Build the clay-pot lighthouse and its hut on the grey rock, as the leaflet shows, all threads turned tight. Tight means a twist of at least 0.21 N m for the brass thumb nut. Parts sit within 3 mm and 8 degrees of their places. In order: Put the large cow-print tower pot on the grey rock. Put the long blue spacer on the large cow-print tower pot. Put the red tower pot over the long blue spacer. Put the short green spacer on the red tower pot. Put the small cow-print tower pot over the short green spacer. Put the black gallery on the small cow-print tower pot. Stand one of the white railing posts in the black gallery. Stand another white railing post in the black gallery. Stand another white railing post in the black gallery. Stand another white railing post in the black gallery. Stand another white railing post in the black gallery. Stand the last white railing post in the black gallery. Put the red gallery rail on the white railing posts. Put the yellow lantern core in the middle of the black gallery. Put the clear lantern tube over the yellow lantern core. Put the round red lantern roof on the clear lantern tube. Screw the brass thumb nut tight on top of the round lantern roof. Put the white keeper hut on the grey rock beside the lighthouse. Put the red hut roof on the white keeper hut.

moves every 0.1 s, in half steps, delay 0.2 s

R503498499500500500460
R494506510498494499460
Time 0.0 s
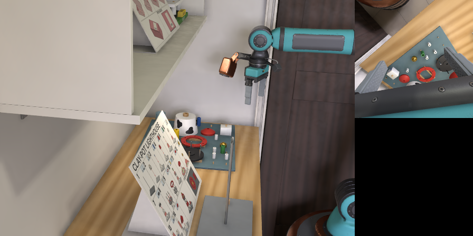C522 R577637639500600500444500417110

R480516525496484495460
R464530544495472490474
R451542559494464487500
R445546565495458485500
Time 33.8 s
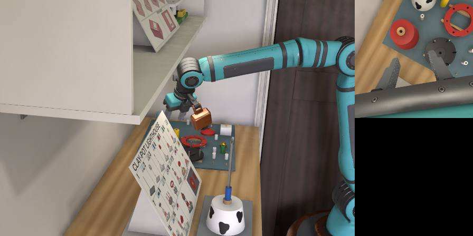C522 R497658630477590536583500555056

R438572545
R463564527501496503500
R486542512
hold
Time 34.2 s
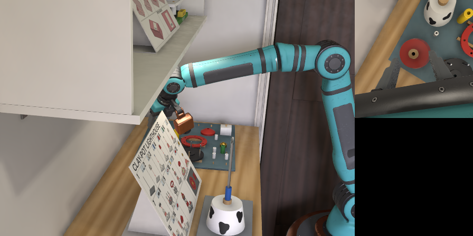C522 R483668641476590535582500558056

R500506500
hold
hold
hold
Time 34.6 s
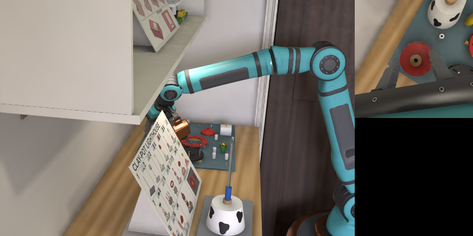C522 R481674643474590535581500559056

R502508501500500500486
R503518502
R503530502
R504534500
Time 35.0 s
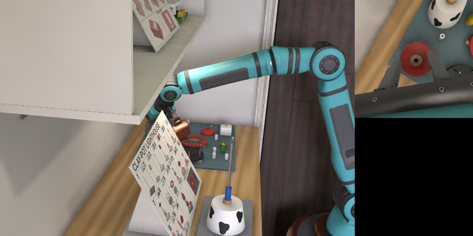C522 R481675643474590535581500559042

R504530500
R503522499
R502512501
hold
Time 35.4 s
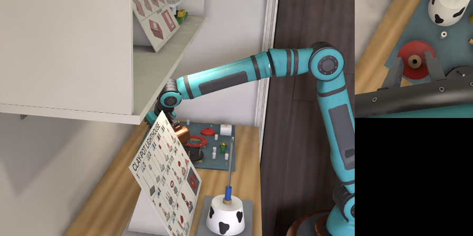C522 R481680643474590535581500559042

hold
hold
R503496499500500500460
R503496499500500500460
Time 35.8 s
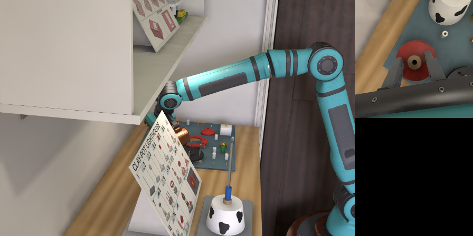C522 R481682643474590535581500559042

R503496499500500500471
hold
R503482499
R503458499
R514428497
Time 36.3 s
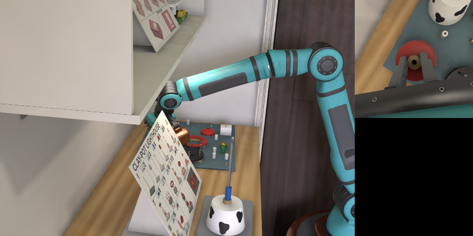C522 R481682643474590535581500559025

R532402486
R557394471
R582402456
R599416443
